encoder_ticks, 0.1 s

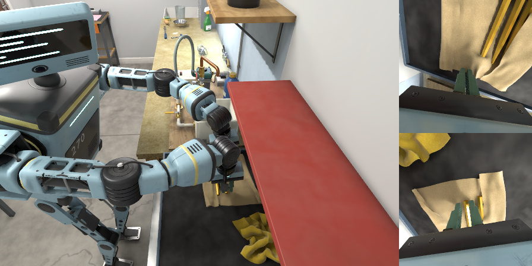R joints 106 7 -99 45 -86 79 -62, 650 -99 26, 11 2 -99, -98 -17 -11, 19. L joints 104 7 -94 52 79 -78 -34, 653 73 23, 24 4 -97, -96 -16 -24, 4. Torso joints 482. Base. Camera 590 -599 746, -6 74 -67, 100 9 0
3260,2132,921,2562,1068,2941,1340,19,3228,2124,984,2637,2948,1163,1666,4,482,0,0,2048

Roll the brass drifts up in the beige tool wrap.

3252,2124,919,2548,1068,2941,1333,19,3225,2123,983,2635,2946,1166,1666,7,482,0,0,2048
